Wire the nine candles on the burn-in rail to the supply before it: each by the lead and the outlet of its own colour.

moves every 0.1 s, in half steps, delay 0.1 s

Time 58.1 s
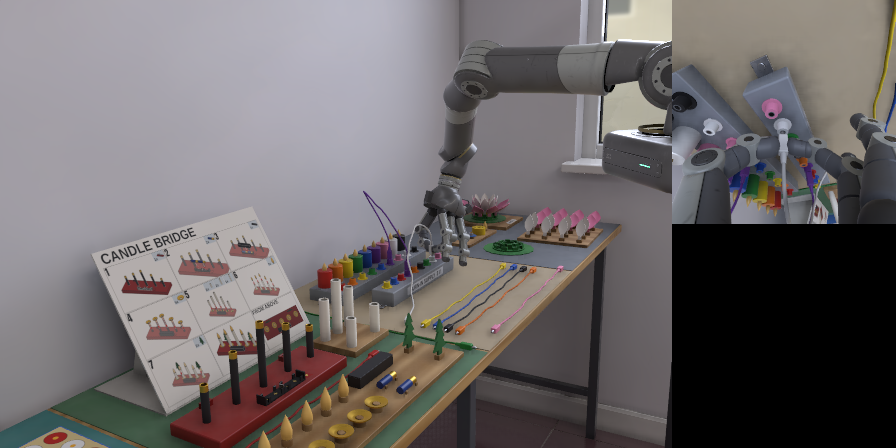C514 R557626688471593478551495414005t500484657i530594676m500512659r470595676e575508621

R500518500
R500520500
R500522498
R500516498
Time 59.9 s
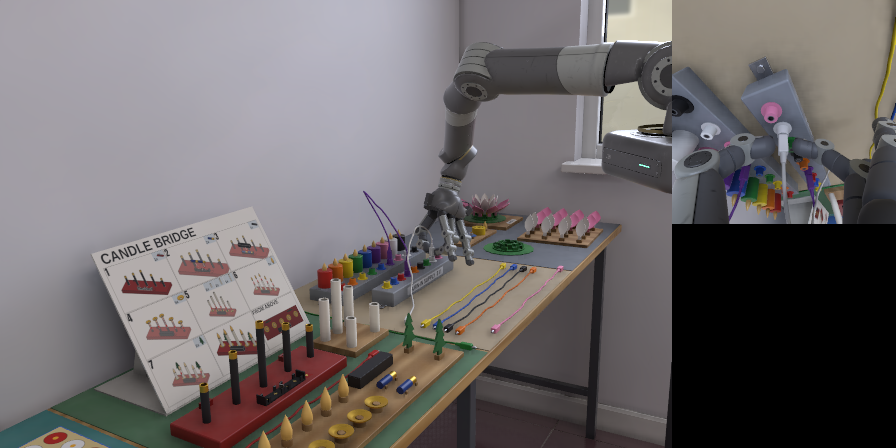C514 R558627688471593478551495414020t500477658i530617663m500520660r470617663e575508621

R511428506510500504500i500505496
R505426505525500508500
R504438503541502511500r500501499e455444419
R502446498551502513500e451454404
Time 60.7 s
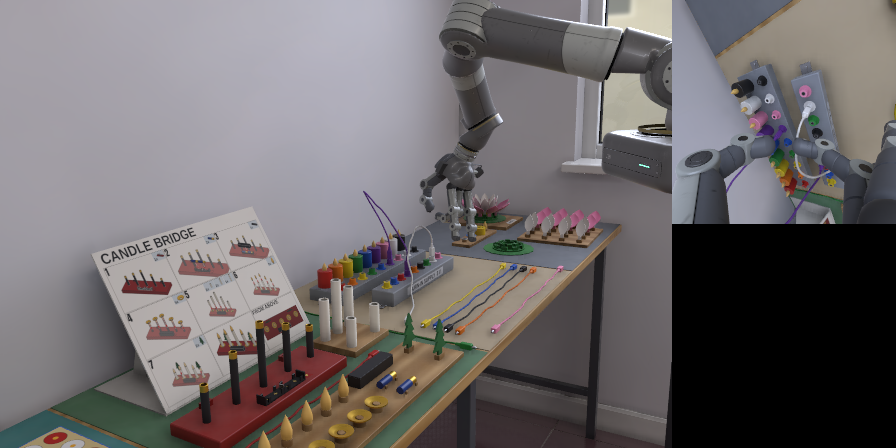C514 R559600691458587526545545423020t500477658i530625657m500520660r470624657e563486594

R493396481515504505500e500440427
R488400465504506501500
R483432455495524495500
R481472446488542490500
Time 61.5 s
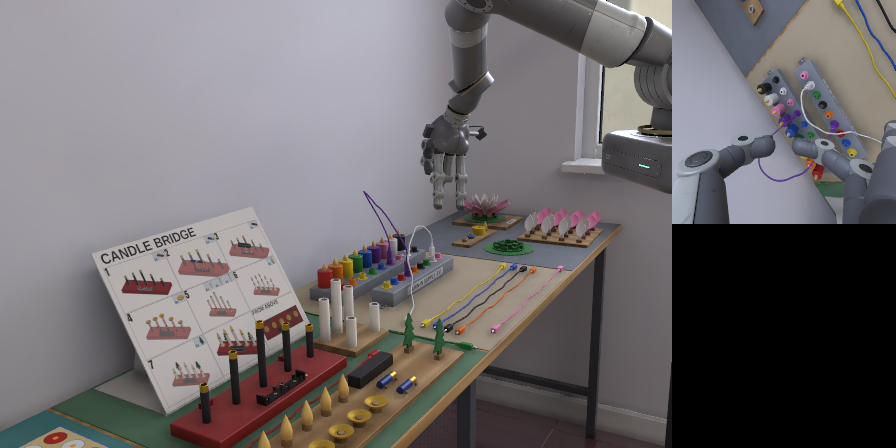C514 R555574675475587543517548414020t500477658i530625657m500520660r470624657e564467559

R480512450487540494500e499504457
R480514450487540496500
R482516450487540496500
R480516448486540498500
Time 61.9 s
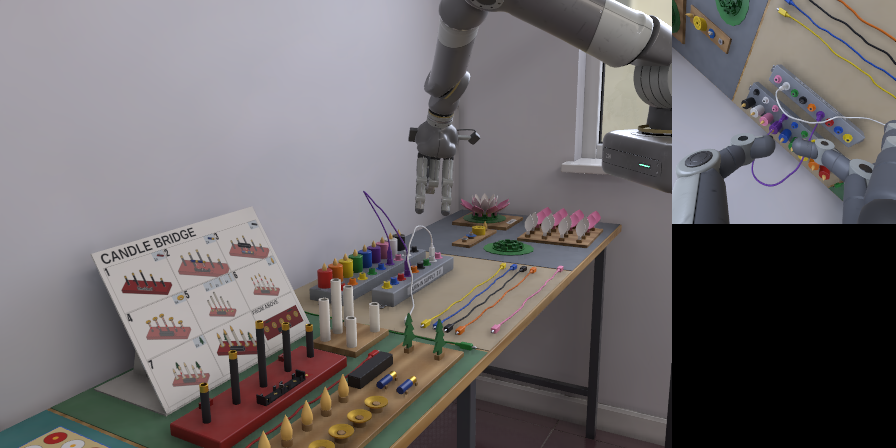C514 R551577664491591540491540409020t500477658i530625657m500520660r470624657e564468549

R479520442486544500500
R480524438484550499500
R477526433482554501500
R474528427479560503500
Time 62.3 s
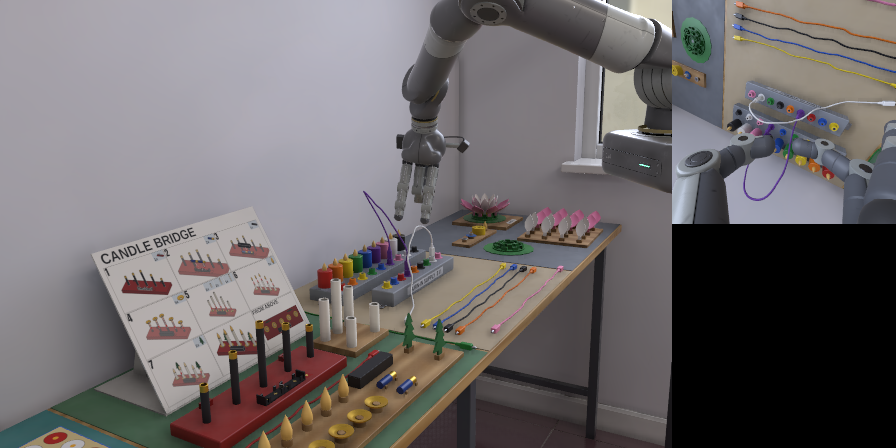C514 R547581651505595531461530413020t500477658i530625657m500520660r470624657e562474541

R473532420479564507500
R473538420480566511500
R473544422482568513500
R474552425484568511500
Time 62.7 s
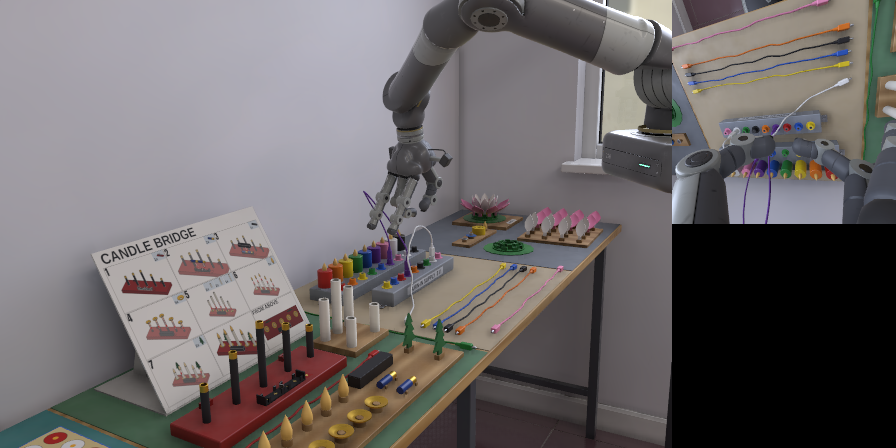C514 R541588633510599513423516438020t500477658i530625657m500520660r470624657e562476540

R476556427490568510500
R477562431494568511500
R480564436496566510500
R485562447499560508500
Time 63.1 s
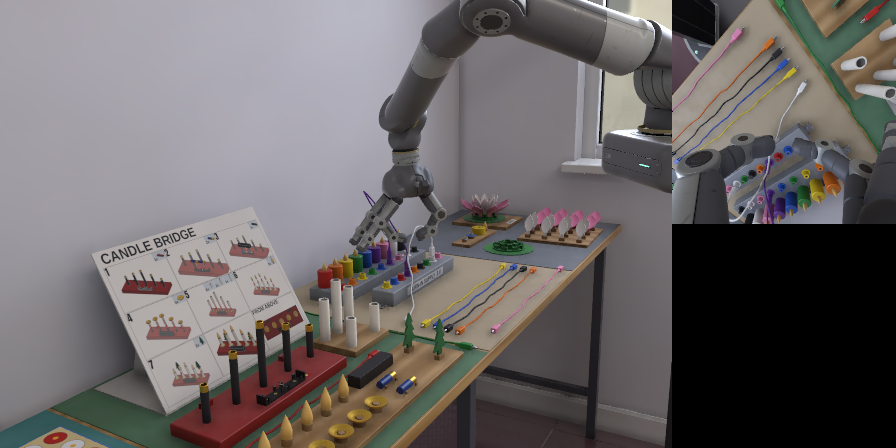C514 R536601617505600501401505484020t500477658i530625657m500520660r470624657e561478538

R487552457501548508500
R493534472501532506500e499518484
R496518485499516504500
R499508496500506502500
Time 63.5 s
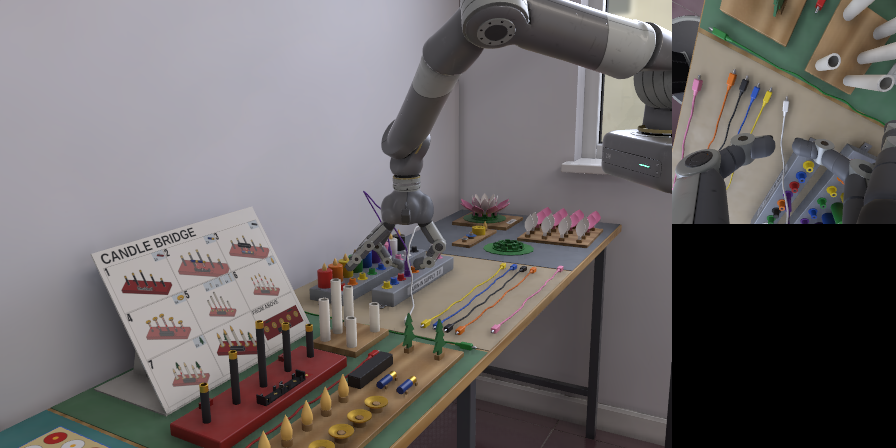C514 R533612607500600500402500522020t500477658i530625657m500520660r470624657e561483534

R500502500
hold
hold
R499514496
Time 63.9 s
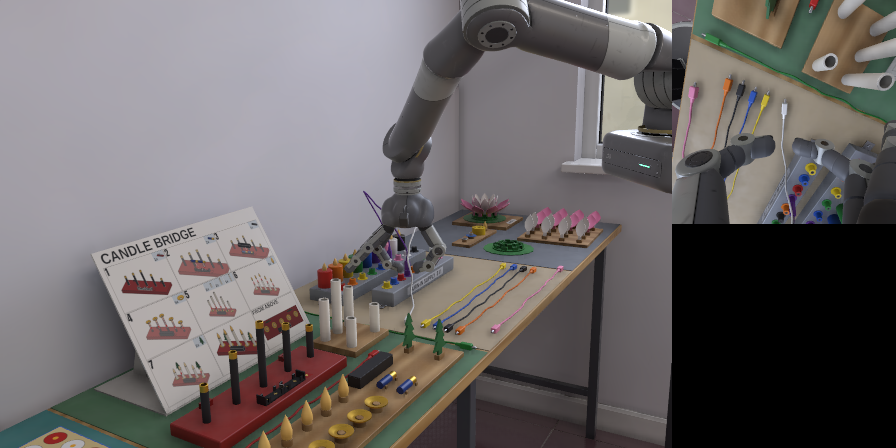C514 R532613606500600500403500524020t500477658i530625657m500520660r470624657e560483534

R497534493500502500500
R494556489500506500500
R492568486500506500500
R496568489500504500500
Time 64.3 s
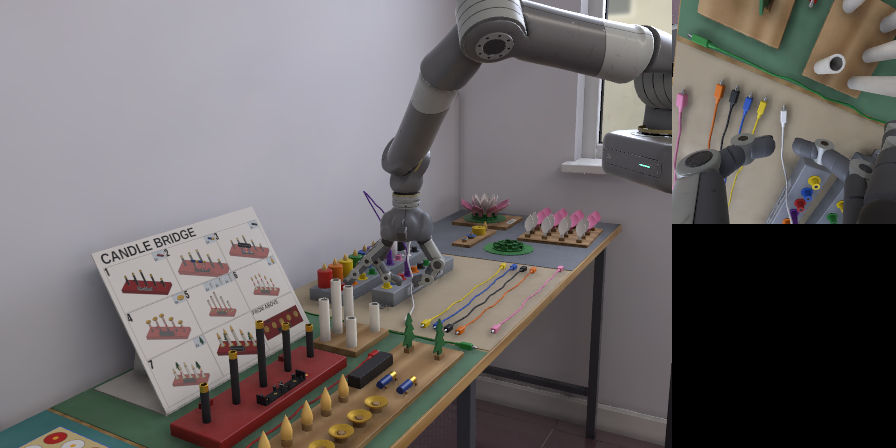C514 R532623604500600500404500527020t500477658i530625657m500520660r470624657e559488534

R497558493500502500500
R499542496
R498528498e496524501
R500514500e498514500
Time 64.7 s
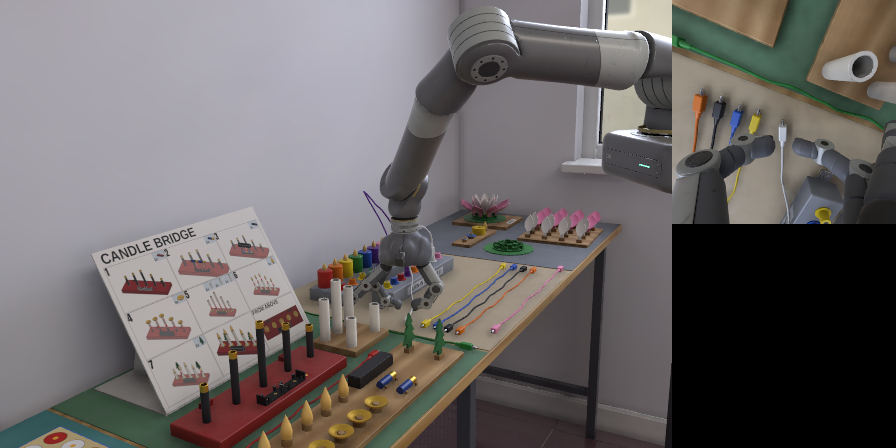C514 R531634603500600500404500528020t500477658i530625657m500520660r470624657e557497536

Re500502498
hold
hold
hold
R500512502500496500500t500505500m500496501
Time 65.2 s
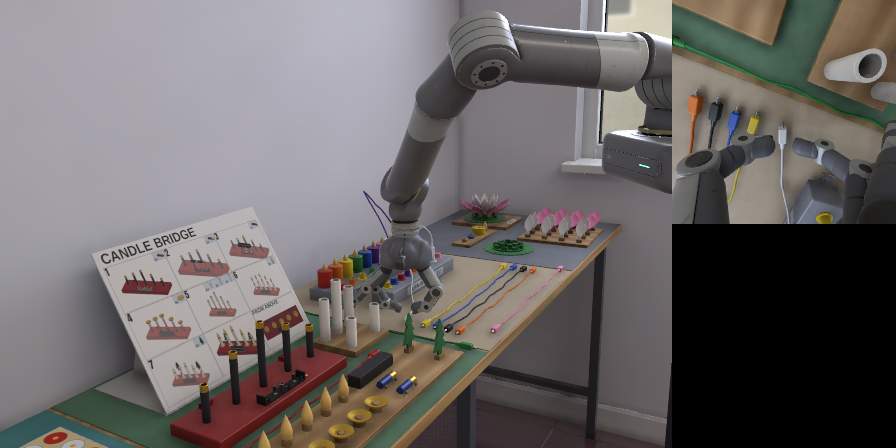C514 R531635603500600500404500528020t500477658i530625657m500520660r470624657e556498536

R500524502500494500500
R500522500t500505500m500495500
R500512500t500504500m500495500
Rt500503500m500495500
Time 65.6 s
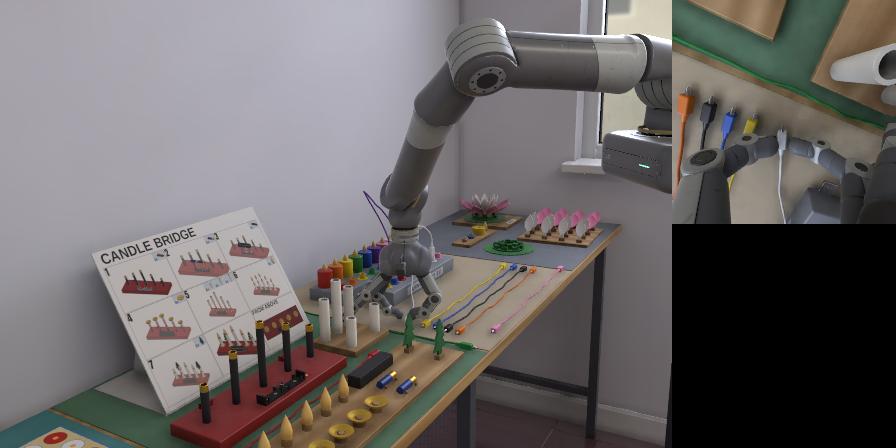C514 R531639603500600500403500526011t500482658i530625657m500516660r470624657e556501537

R502502500t500503500m500495500
Rt500498500m500495500
R500500500500500502500t500499500m500499500
R498494502502498511500t500501499i500498501m500497498r500499501
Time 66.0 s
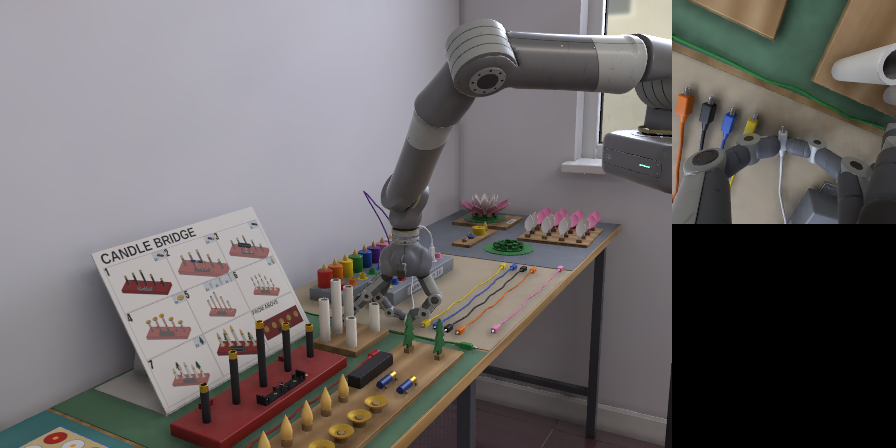C514 R531639603500600500403500526006t500483658i530625657m500512661r470624657e556501537

R497490504505500519500t500503498i500495505m500496497r500494505
R492492513504500515500t500504498i500493506m500495497r500493506
R486498522t500505498i500492506m500494497r500492506
R485506518497500493500i500492506r500492506
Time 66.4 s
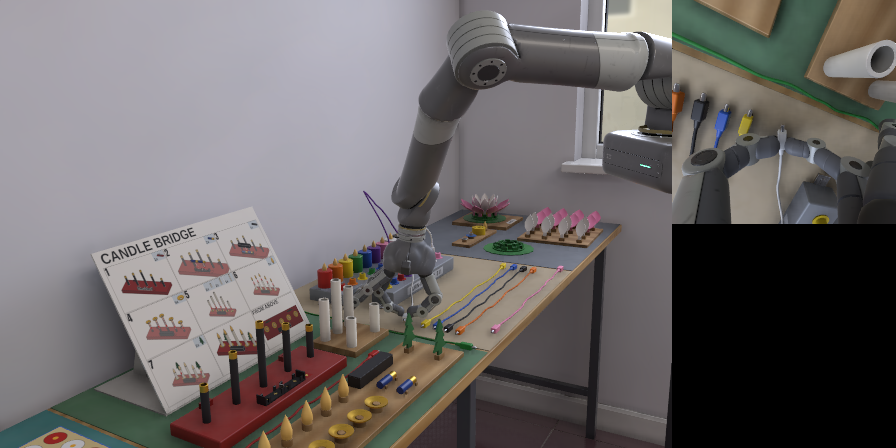C514 R529638605490599502404490525005t500483658i530620661m500511660r470619662e556498537

R492510509496500487500t500506497i500492506m500493496r500492506
Ri500492505m500492496r500492505
R500502500500500498500i500492505r500492505
Ri500492505r500492505
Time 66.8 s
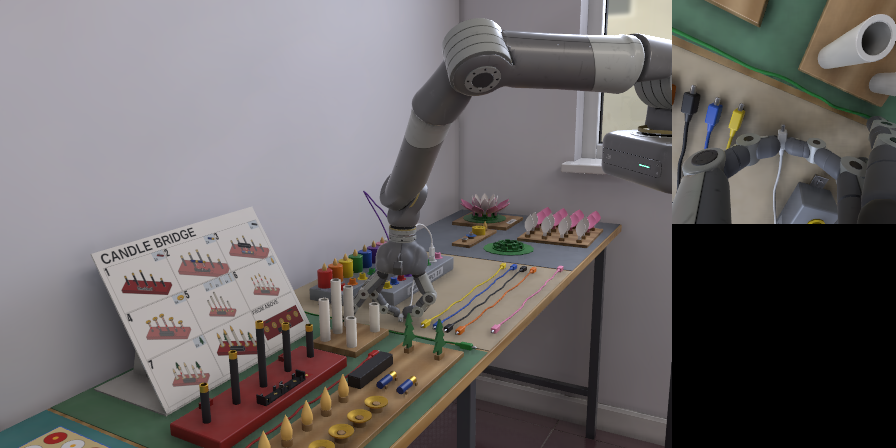C514 R528639607496600501403496525005t500483658i530609669m500511660r470610668e555501540

Ri500492505r500492505
Rt500504498i500495503m500494497r500495503
R502504500t500501499i500500499m500498499r500501499
R502508500t500499500i500503498m500501500r500505497
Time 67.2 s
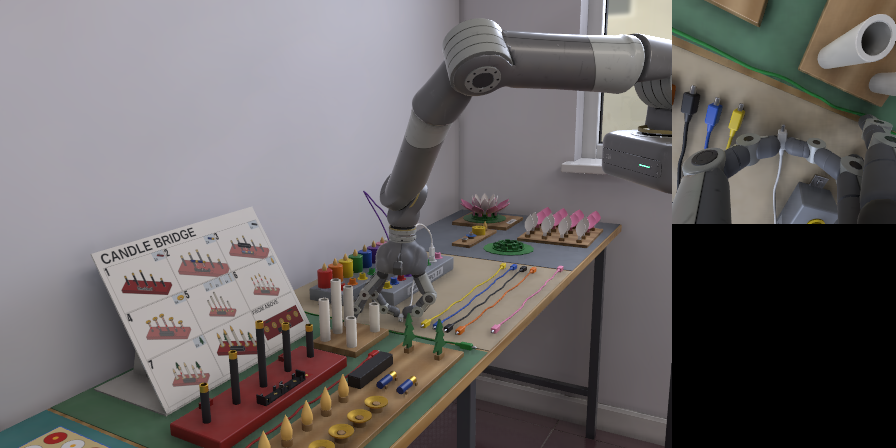C514 R528639607496600501403496525005t500483658i530604672m500511660r470602673e555501540

R500510500t500498500m500502500
R500510500t500496500m500504500
Rt500495501m500504501
Ri500501499m500504500
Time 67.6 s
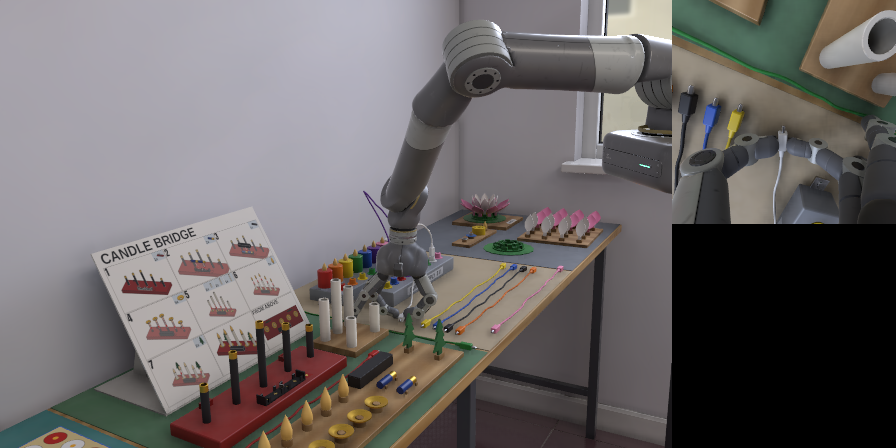C514 R528640607495600501403495525010t500481658i530606670m500514660r470607670e555502541

Rt500499500i500501499m500502500
hold
hold
Ri500501500
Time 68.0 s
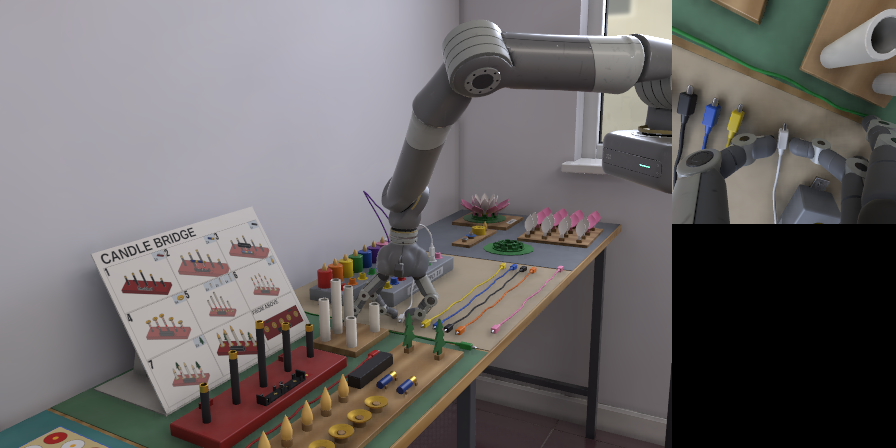C514 R528641607495600501403495525014t500479658i530606670m500516660r470607670e555502541

Rr500500499
Ri500502500
hold
R498504498i500502499
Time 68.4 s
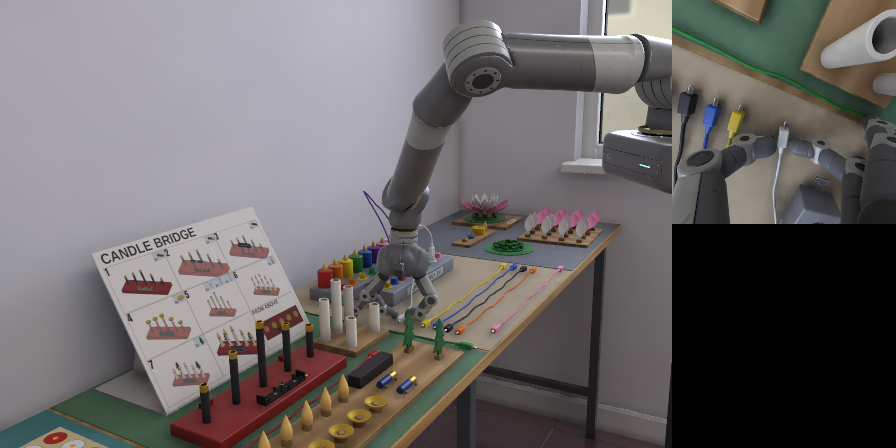C514 R528641607495600501403495524014t500479658i530607671m500516660r470607669e555502541

R495504491i500499500
R496502489r500500501
Ri500501499
R499502496i500502498
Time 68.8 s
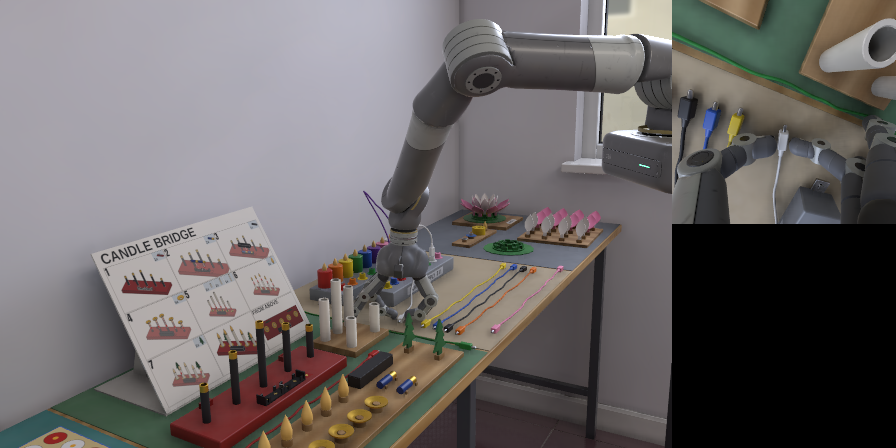C514 R528641606495600501403495525014t500479658i530607670m500516660r470608669e555501540

Ri500501499
hold
hold
R500506502t500506500i500517488m500495500r500517487
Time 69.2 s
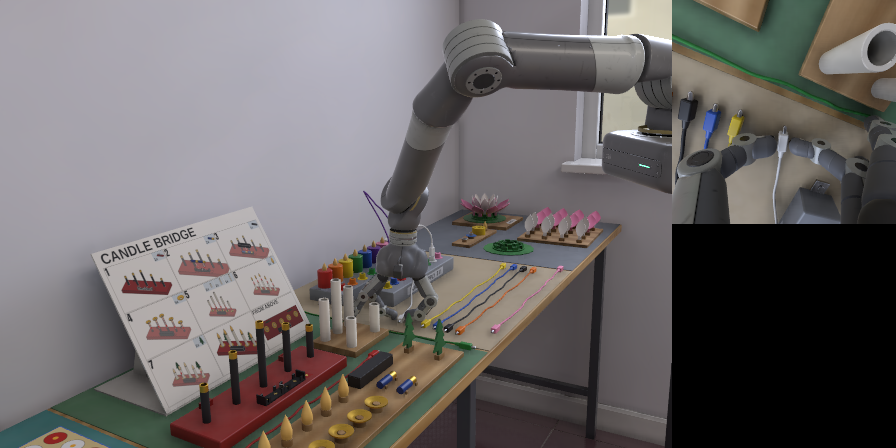C514 R528641605495600501403495525014t500479658i530608669m500516660r470608670e555502540

R501508506
hold
Rt500500499i500504496m500499499
Rt500501498i500498502m500496497r500499501
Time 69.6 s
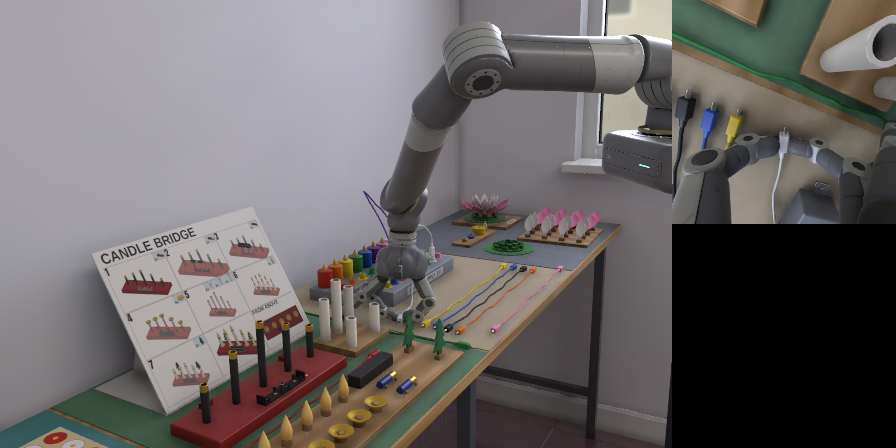C514 R528641606496600501403496525008t500483658i530624657m500514661r470623658e555502540

Rt500503498i500493506m500493496r500493506
R502498502t500504498i500493506
R502490500i500492506m500493497r500492506
R500470500i500492506m500493497r500492506e504484490
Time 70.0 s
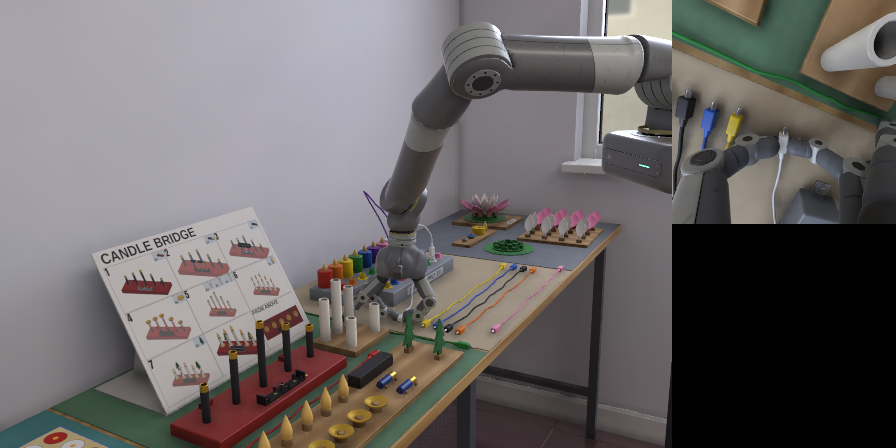C514 R528641606496600501403496525008t500483657i530618663m500513659r470618662e555502540

R500448500i500492506r500492506
R500428502t500504498i500492505r500492505
R501422506500498500500i500492505r500492505
R501440518495478503500i500493504r500492505
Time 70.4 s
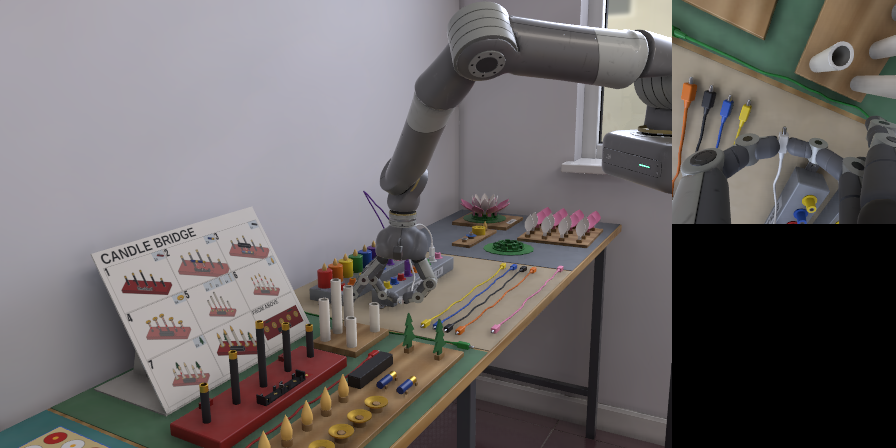C514 R528629607496600501403495525007t500483657i530608669m500513660r470609669e556495538

R503466531493454507500i500492504r500492505
R505486543490440509500i500493504r500492504e491498555
R502498545488436510500i500494503
R502502545486436510500i500495502
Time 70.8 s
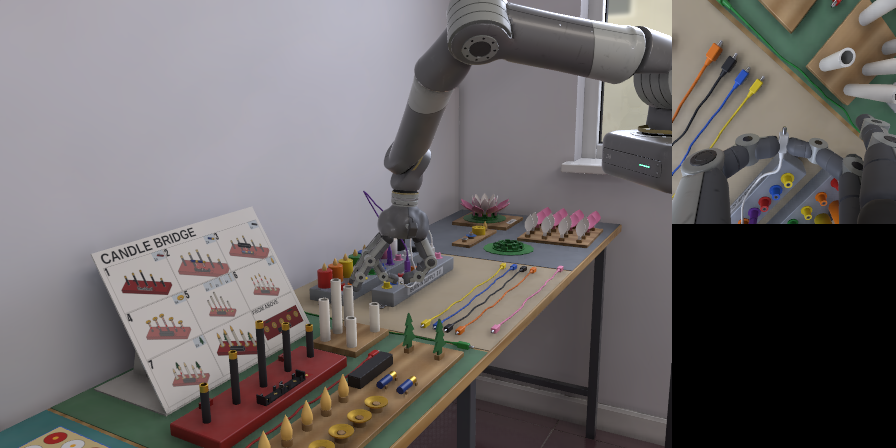C514 R528622614491599493401491489007t500483657i530600674m500513660r470599674e557488545

R504500547485434508500r500496501
R504502545485436506500i500497501
R503508539487442504500
R501520529489460502500
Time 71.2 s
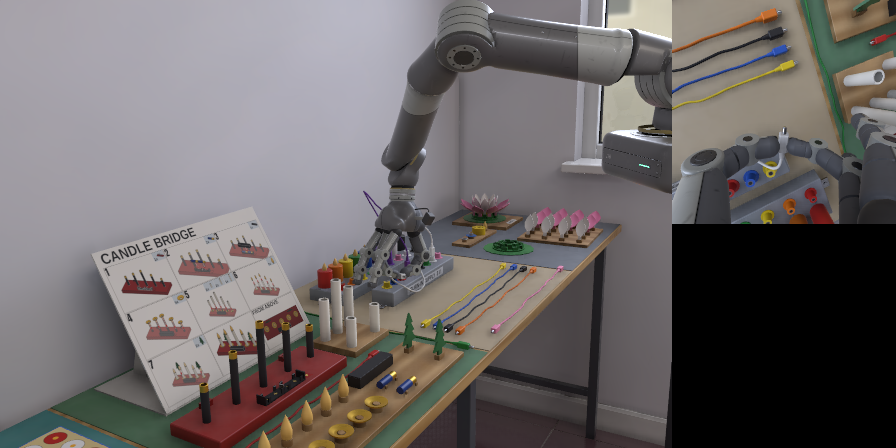C514 R529622623494597478419482445007t500483657i530595676m500513660r470594676e555492563

R499532520494478501500
R498536512
R497532506
R498520502
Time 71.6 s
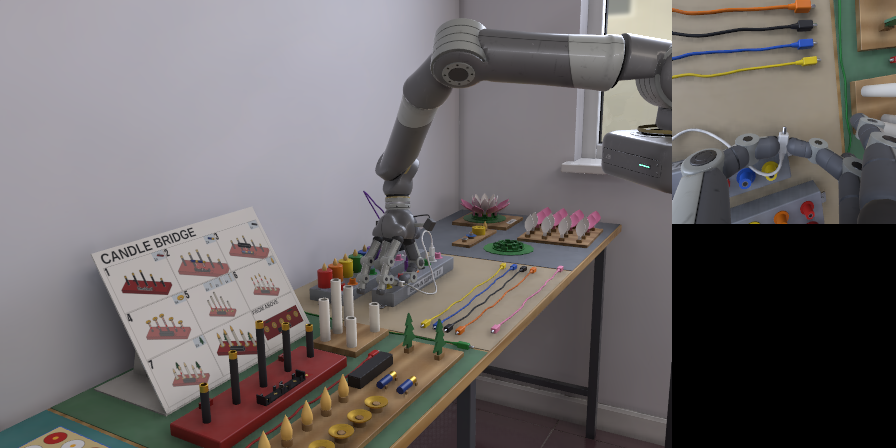C514 R529629627497596473428479434007t500483657i530595676m500513660r470594676e554499573

hold
hold
hold
hold
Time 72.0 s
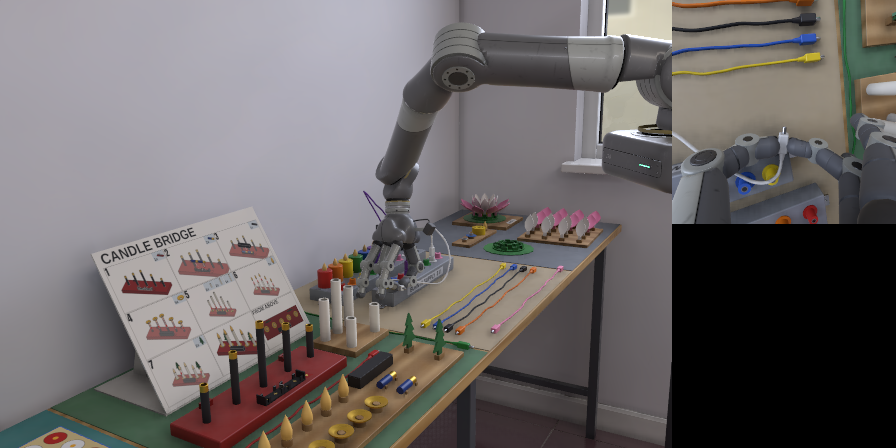C514 R529631627497596473428479434007t500483657i530595676m500513660r470594676e554501573

hold
hold
hold
R500508498496498497500
R500518498493496493500
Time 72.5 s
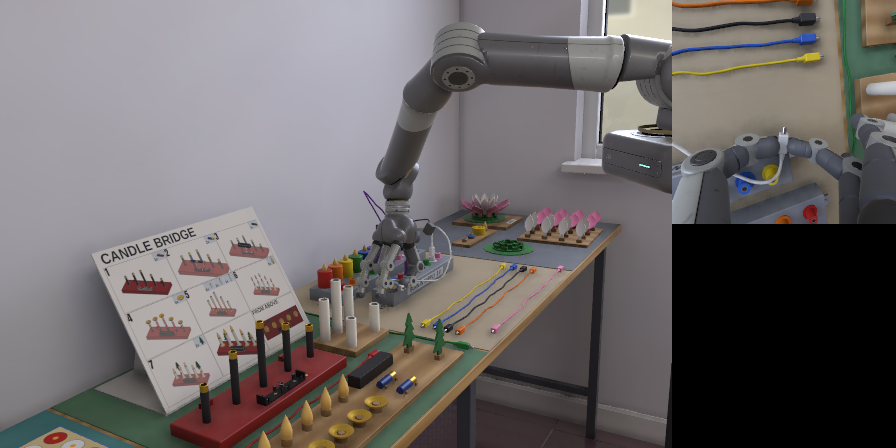C514 R529631627497596473428479434007t500483657i530595676m500513660r470594676e554501573

R500524500490496490500
R500526500490498490500
R500522500491498492500
R500518500493498495500
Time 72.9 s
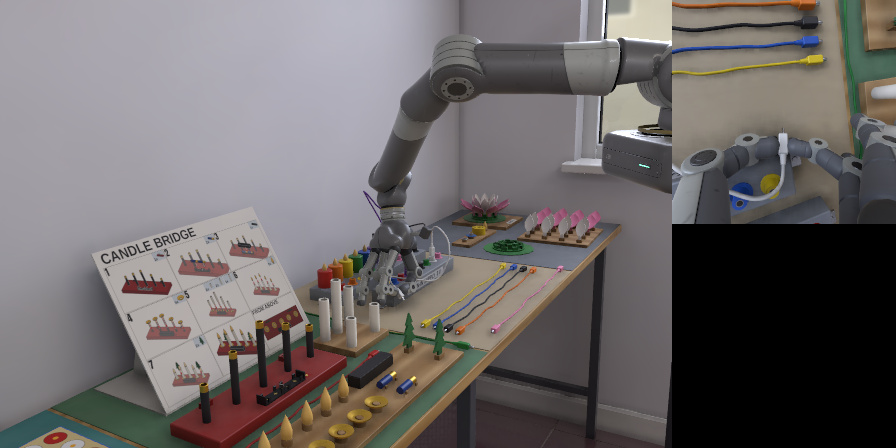C514 R529635627504594467428479433007t500483657i530595676m500513660r470594676e555507579

hold
hold
R498498500
hold
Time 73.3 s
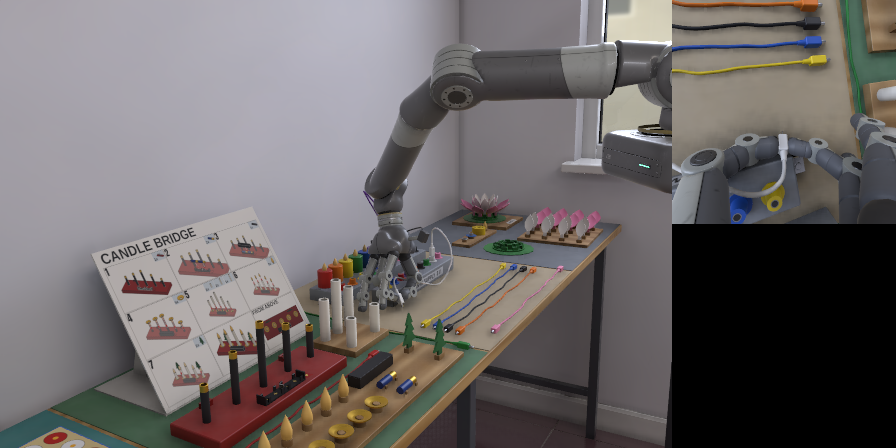C514 R529638626506593464428479434007t500483657i530595676m500513660r470594676e555510582

hold
hold
hold
Rt500509496i500504498m500485492r500505498
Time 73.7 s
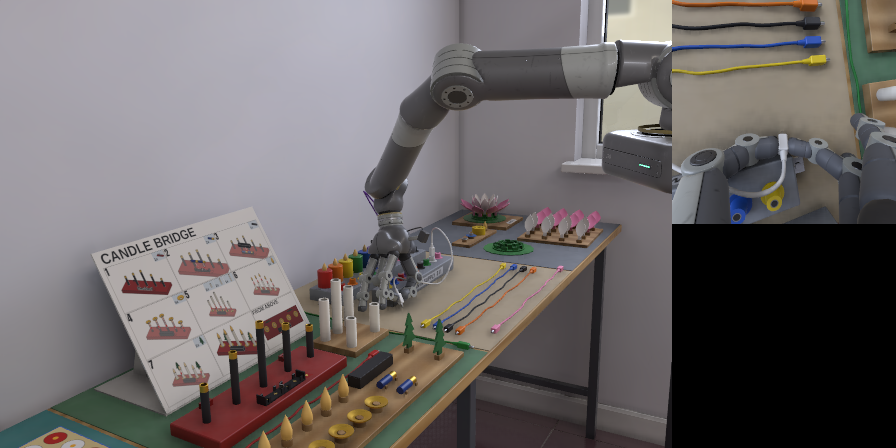C514 R529638626506593464428479434007t500483657i530595676m500513660r470594676e555510582

R500498500t500516491i500506497m500475484r500507498
R503484496500500498500t500520488i500503499m500470478r500504499
R505462493505500495500i500499501r500499501
R508434491521500485500i500497502m500470478e489458421
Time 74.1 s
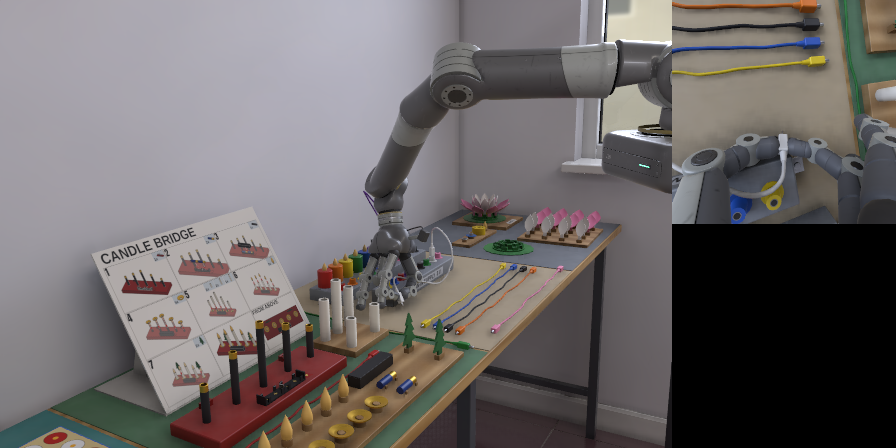C514 R529636626506593464428479434005t500484657i530599674m500512659r470600674e555509581

R508412489537500474500i500496502r500497501e488456378
R504402490550500468500t500519488r500497501e498450366
R500400498558496469500e507466365
R500394512545490483500
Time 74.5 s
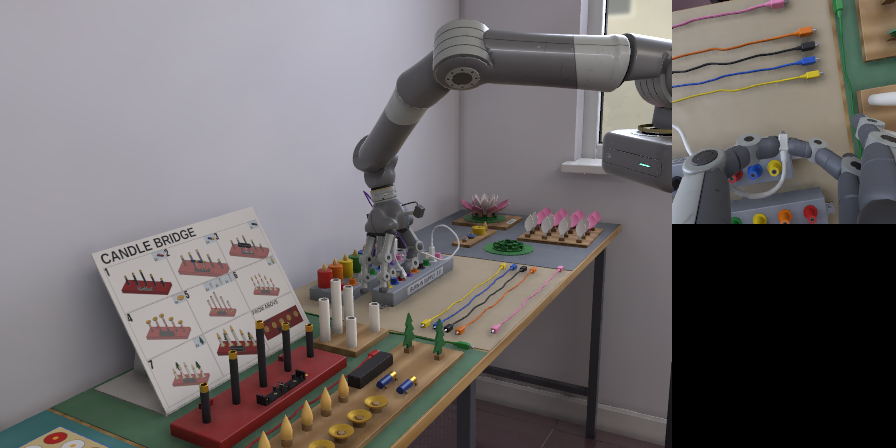C514 R531619625522597488427508432005t500484657i530596676m500513659r470596676e553498559

R498386522528484501500
R500384536512480514500
R501390551498478524500
R507418578493476529500
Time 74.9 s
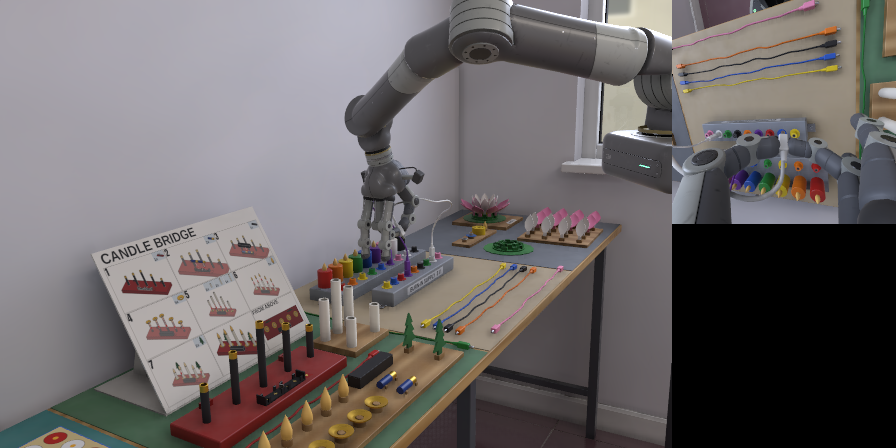C514 R531594630522597513434525429005t500484657i530595676m500513659r470595676e558486542

R514454606491476531500
R518486621489478529500
R519502625489480527500
R521508625494480525500
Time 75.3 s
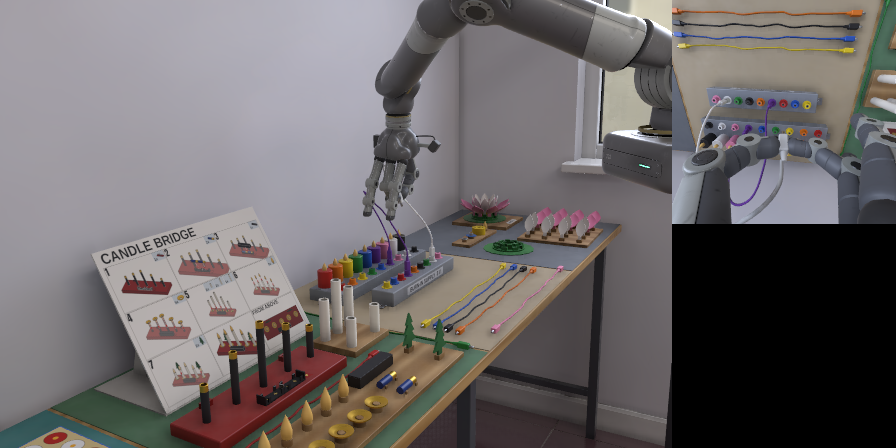C514 R533582651498600508444506417005t500484657i530595676m500513659r470595676e561472560

R521508625496482522500e517514627
R521508625501482518500e518528619
R519510625504482515500
R519512625506482513500
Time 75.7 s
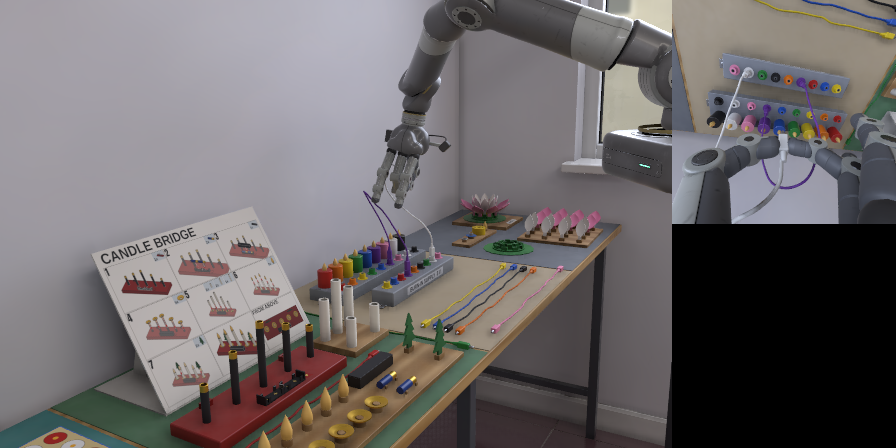C514 R537584679481598503457495410005t500484657i530595676m500513659r470595676e565474588

R520516623506482513500
R517544602504486511500
R512578573503490509500
R504604537503494507500
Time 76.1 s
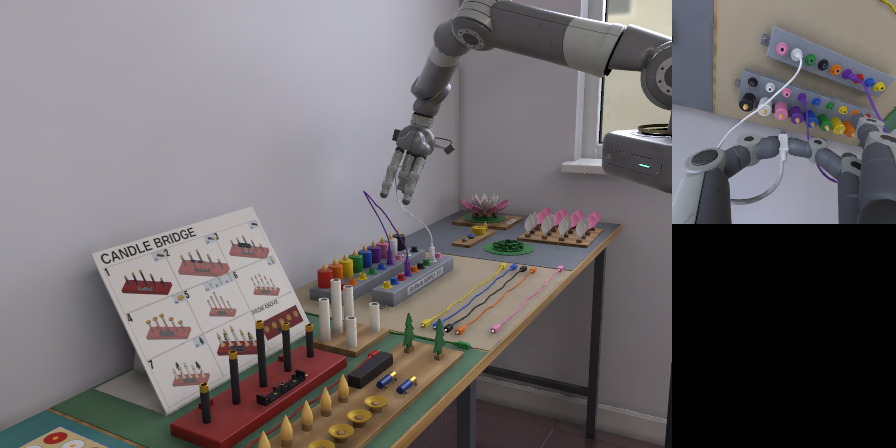C514 R541588705473596503470494405005t500484657i530595676m500513659r470595676e573484613

R498612510
R498604498
R499588494
R499564496
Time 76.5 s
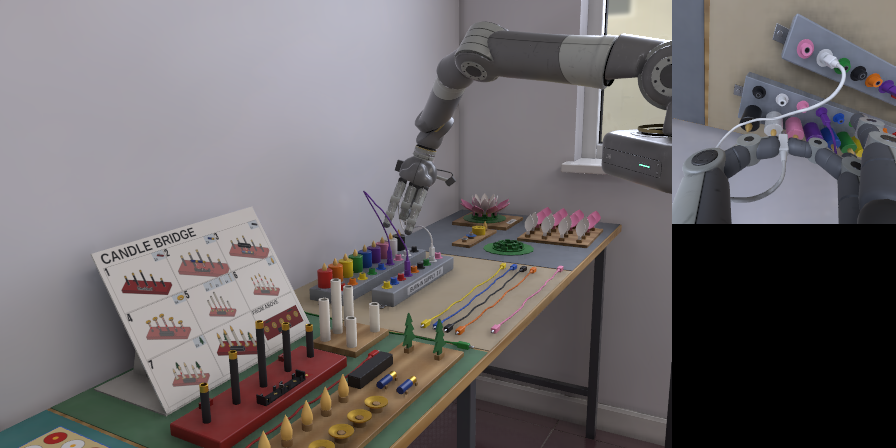C514 R542611710470595503473494404005t500484657i530595676m500513659r470595676e576500621

R499540496
R498518498
hold
R500502500
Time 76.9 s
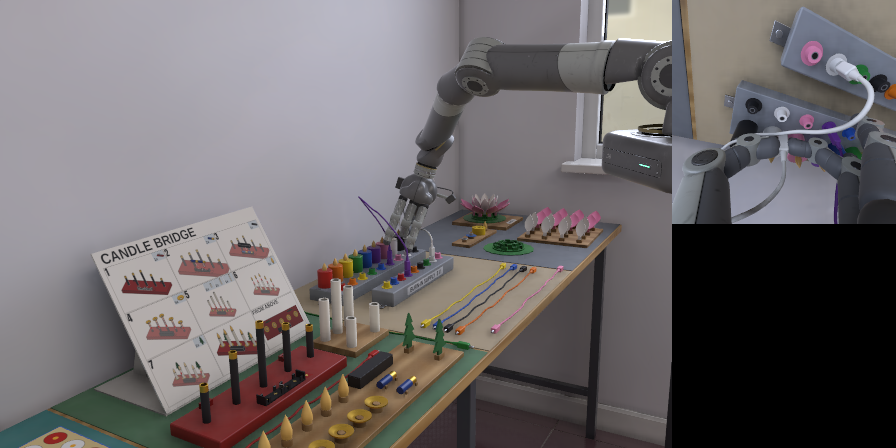C514 R542620710470595503473494404005t500484657i530595676m500513659r470596675e576507622

hold
hold
Ri500504498m500469478r500503499
Ri500518489r500516491
